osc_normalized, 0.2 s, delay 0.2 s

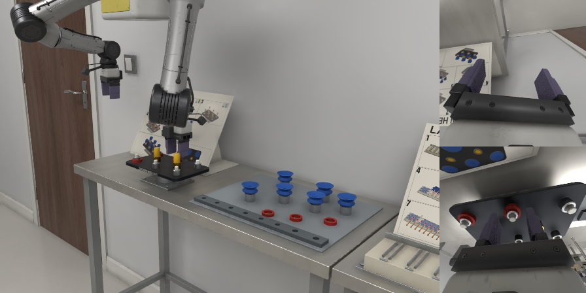R 108 27 91, 0 0 -100, 30 -95 0, 48. L 24 475 231, 0 0 -100, 0 100 0, 94. Base. Camera -477 -1253 489, 49 83 -26, 86 -50 1

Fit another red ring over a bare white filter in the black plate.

[0.056, -0.254, 0.009, 0.000, 0.000, 0.000, -0.02, 0.000, 0.000, 0.000, 0.000, 0.000, 0.000, -1.00, 0.000, 0.000, 0.000]
